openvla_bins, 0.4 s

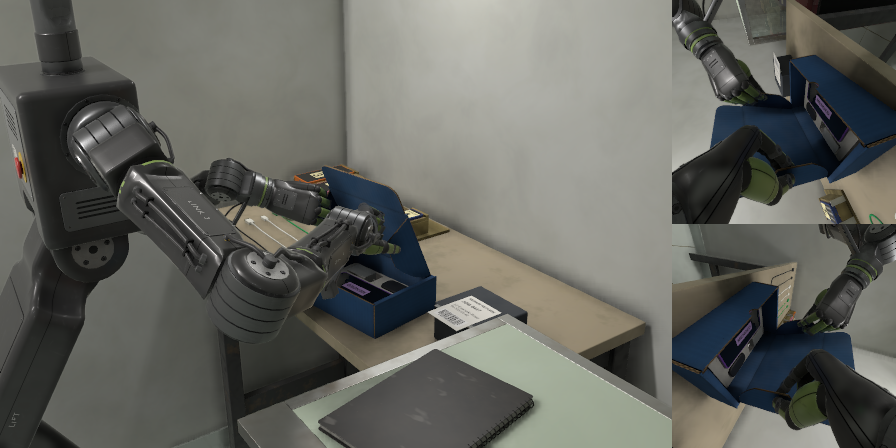R 99 40 1303, 74 24 62, -55 -30 78, 0, tips 16 36 123, 17 49 124, 7 45 63, -10 42 56, -22 42 51. L -19 -9 1436, 58 18 79, -76 -22 61, 0, tips 15 -37 123, 22 -49 125, 6 -50 121, -10 -43 56, -22 -42 51. Base. Camera 1495, -3 -92 -38

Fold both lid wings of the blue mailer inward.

114 160 128 144 136 104 0 128 128 128 128 128 128 128 128 128 128 128 128 128 128 128 116 160 130 150 135 110 0 128 128 128 128 128 128 128 128 128 128 128 128 128 128 128 128 128 128
